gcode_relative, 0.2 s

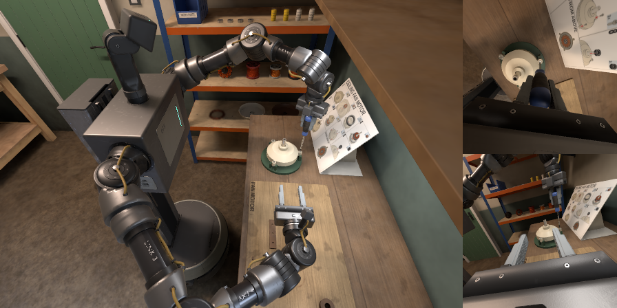R 551 -149 1011, 0 100 -1, 100 0 0, 50. L 645 175 1023, 0 0 -100, 80 -60 0, 29. Base. Camera 421 -573 1628, -10 68 -73, 99 10 -4

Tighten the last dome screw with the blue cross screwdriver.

T2 G91 G1 X0.2 Y-0.2 Z-0.7 A0.0 B0.0 C24.1 S0.0
